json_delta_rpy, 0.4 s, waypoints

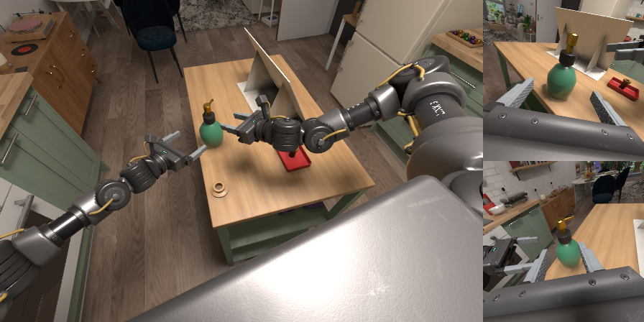R 582 -201 179, 84 43 -32, 46 -89 0, 56. L 617 -56 108, 53 -82 -22, -84 -54 0, 110. Base. Head -24 55. Camera 116 -30 652, 53 -24 -82, -41 -91 0

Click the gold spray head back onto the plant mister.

{"done": true}
